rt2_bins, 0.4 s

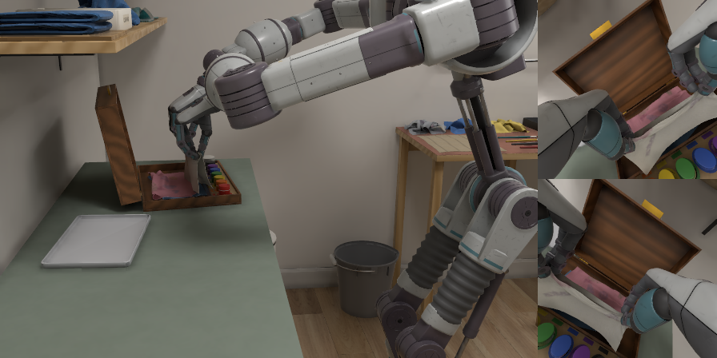R 649 -494 132, 0 1 -100, 98 17 0, 0, tips 22 52 153, 30 70 153, 6 61 155. L 623 -309 133, 0 0 -100, -100 -9 0, 0, tips 21 -43 154, 28 -60 154, 6 -58 153. Base. Camera 591 1367 553, -10 -95 -29, -99 11 0

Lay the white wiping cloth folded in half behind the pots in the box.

0 141 130 115 128 128 128 255 128 128 128 128 128 128 128 128 128 141 130 115 128 128 128 255 128 128 128 128 128 128 128 128 128 128 128 128
